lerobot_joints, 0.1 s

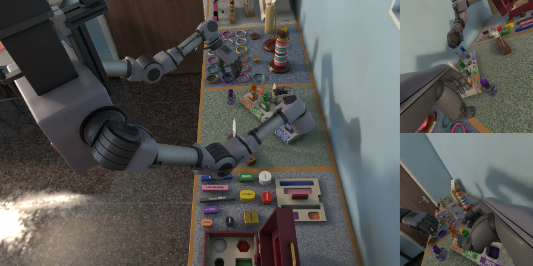R joints 41 10 64 71 -72 8, 674 -142 177, -15 89 -42, 99 17 0, 30, tips 15 25 124, 22 69 125, 5 70 125, -11 40 66, -27 37 59. L joints 53 -3 51 38 -90 -68, 667 124 122, 2 -8 -100, -25 96 -9, 38, tips 15 -20 125, 23 -73 126, 5 -73 125, -13 -73 122, -34 -74 110. Torso joints 461. Base. Camera -29 -768 1083, 31 56 -77, 80 -59 -11
{"right_j1.pos": 40.9, "right_j2.pos": 9.8, "right_j3.pos": 64.1, "right_j4.pos": 70.8, "right_j5.pos": -72.3, "right_j6.pos": 8.1, "right_grip.pos": 31, "right_thumb_x.pos": 14.8, "right_thumb_y.pos": 24.5, "right_thumb_z.pos": 124.5, "right_index_x.pos": 22.5, "right_index_y.pos": 69.2, "right_index_z.pos": 125.0, "right_middle_x.pos": 5.0, "right_middle_y.pos": 69.7, "right_middle_z.pos": 124.9, "right_ring_x.pos": -11.3, "right_ring_y.pos": 39.9, "right_ring_z.pos": 65.7, "right_little_x.pos": -27.0, "right_little_y.pos": 37.4, "right_little_z.pos": 59.3, "left_j1.pos": 52.8, "left_j2.pos": -2.6, "left_j3.pos": 51.4, "left_j4.pos": 38.3, "left_j5.pos": -89.9, "left_j6.pos": -68.5, "left_grip.pos": 40, "left_thumb_x.pos": 14.7, "left_thumb_y.pos": -20.1, "left_thumb_z.pos": 124.5, "left_index_x.pos": 22.9, "left_index_y.pos": -73.5, "left_index_z.pos": 125.6, "left_middle_x.pos": 5.0, "left_middle_y.pos": -73.5, "left_middle_z.pos": 125.1, "left_ring_x.pos": -13.1, "left_ring_y.pos": -73.3, "left_ring_z.pos": 121.8, "left_little_x.pos": -33.6, "left_little_y.pos": -73.5, "left_little_z.pos": 109.7, "t1.pos": 461.3, "forward.pos": 0.0, "left.pos": 0.0, "turn_left.pos": 0.0}

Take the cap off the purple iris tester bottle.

{"right_j1.pos": 40.8, "right_j2.pos": 9.7, "right_j3.pos": 64.2, "right_j4.pos": 70.7, "right_j5.pos": -72.2, "right_j6.pos": 8.2, "right_grip.pos": 31, "right_thumb_x.pos": 14.8, "right_thumb_y.pos": 24.3, "right_thumb_z.pos": 124.5, "right_index_x.pos": 22.9, "right_index_y.pos": 69.2, "right_index_z.pos": 125.0, "right_middle_x.pos": 5.0, "right_middle_y.pos": 69.8, "right_middle_z.pos": 124.9, "right_ring_x.pos": -11.5, "right_ring_y.pos": 40.5, "right_ring_z.pos": 65.2, "right_little_x.pos": -27.3, "right_little_y.pos": 37.5, "right_little_z.pos": 58.6, "left_j1.pos": 52.7, "left_j2.pos": -2.5, "left_j3.pos": 51.6, "left_j4.pos": 38.3, "left_j5.pos": -90.1, "left_j6.pos": -68.5, "left_grip.pos": 40, "left_thumb_x.pos": 14.5, "left_thumb_y.pos": -20.3, "left_thumb_z.pos": 124.3, "left_index_x.pos": 23.2, "left_index_y.pos": -73.6, "left_index_z.pos": 125.6, "left_middle_x.pos": 5.0, "left_middle_y.pos": -74.0, "left_middle_z.pos": 125.1, "left_ring_x.pos": -13.1, "left_ring_y.pos": -73.4, "left_ring_z.pos": 121.8, "left_little_x.pos": -33.3, "left_little_y.pos": -73.7, "left_little_z.pos": 109.7, "t1.pos": 461.3, "forward.pos": -3.8, "left.pos": 13.9, "turn_left.pos": -1.4}
